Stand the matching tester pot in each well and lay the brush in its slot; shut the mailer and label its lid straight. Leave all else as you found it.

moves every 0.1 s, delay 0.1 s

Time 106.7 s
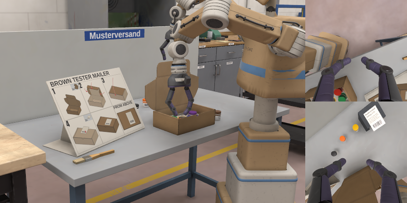C514 R523571732489598516599509511051t500466646i500534646e575484751 L529601594506599484408500462025t500521646i500479646e555508568

R471540520499502500500e472540506
R471541519500502499500e472538498
R470541518501503499500e471539491
R469540515501502498500e470541482
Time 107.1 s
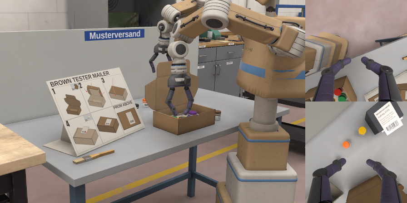C514 R510589741492599515599507507051t500466646i500534646e563499752 L529601595506599484408500462025t500521646i500479646e555507568

R469540513501502497500e469544472
R472537511502502497500e471546464
R476534509502501497500e475550455
R484528505
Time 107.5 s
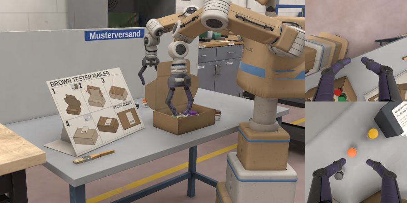C514 R497606746499599516600501504051t500466646i500534646e551517742 L529601594506599484408500462025t500521646i500479646e555507568

R492521501
R498511501
hold
R502499500501500500500
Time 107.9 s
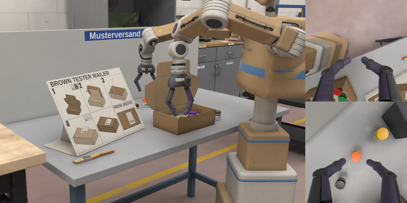C514 R493614747499599517600500504051t500466646i500534646e547529732 L529601594506599484408500462025t500521646i500479646e555507568

hold
hold
hold
R504498499
